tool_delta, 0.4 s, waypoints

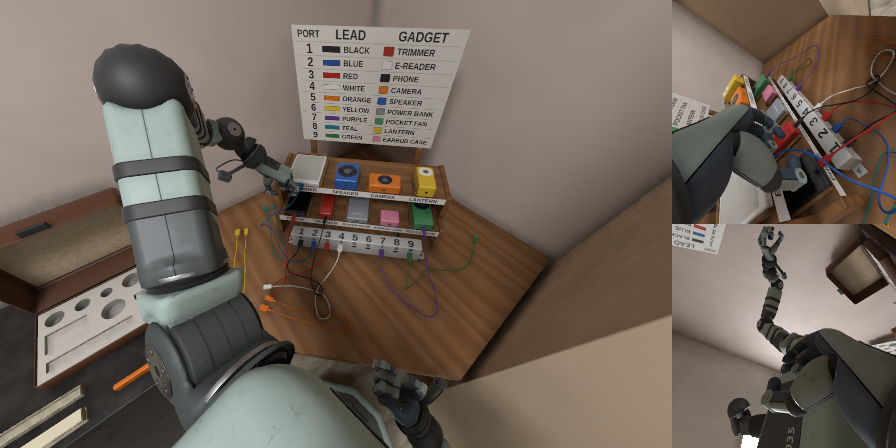R 109 452 63, 7 -99 10, -88 -2 48, 14, tips 15 21 91, 14 58 92, 6 36 62, -9 34 55. L -147 446 485, 1 100 4, -100 1 9, 15, tips 14 -20 91, 14 -59 92, 5 -36 62, -8 -34 55. Base. Head 40 49. Camera 1463, 0 76 65, 100 0 0

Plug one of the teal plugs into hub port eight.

R500501500500500500501t501499500i500499500m500500500r500500499 L481593560499499480501t501500500i500500500m500500499r500500500 B500500500 E500500
